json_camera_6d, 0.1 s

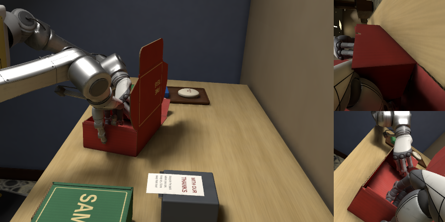R -169 69 1017, -3 91 40, 27 -38 88, 25, tips 15 31 134, 25 72 134, 7 73 134, -11 45 64. L -83 25 1212, 73 69 3, 27 -32 91, 0, tips 17 -42 134, 25 -56 135, 7 -53 134, -11 -46 60. Base. Camera 473, 6 -94 -35
{"right": {"position": [-0.169, 0.069, 1.017], "rotation": [-0.963, -0.136, 0.235, 0.269, -0.380, 0.885], "gripper": 0.025, "thumb": [0.015, 0.031, 0.134], "index": [0.025, 0.072, 0.134], "middle": [0.007, 0.073, 0.134], "ring": [-0.011, 0.045, 0.064]}, "left": {"position": [-0.083, 0.025, 1.212], "rotation": [-0.631, 0.651, 0.422, 0.273, -0.322, 0.906], "gripper": 0.000, "thumb": [0.017, -0.042, 0.134], "index": [0.025, -0.056, 0.135], "middle": [0.007, -0.053, 0.134], "ring": [-0.011, -0.046, 0.060]}, "base": [0.000, 0.000, 0.000]}

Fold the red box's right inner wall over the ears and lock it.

{"right": {"position": [-0.172, 0.093, 1.024], "rotation": [-0.962, -0.146, 0.231, 0.270, -0.376, 0.886], "gripper": 0.010, "thumb": [0.016, 0.043, 0.131], "index": [0.025, 0.070, 0.134], "middle": [0.007, 0.071, 0.134], "ring": [-0.011, 0.045, 0.066]}, "left": {"position": [-0.083, 0.031, 1.213], "rotation": [-0.625, 0.657, 0.421, 0.278, -0.317, 0.907], "gripper": 0.000, "thumb": [0.019, -0.082, 0.112], "index": [0.020, -0.036, 0.126], "middle": [0.005, -0.035, 0.123], "ring": [-0.011, -0.046, 0.060]}, "base": [0.000, 0.000, 0.000]}
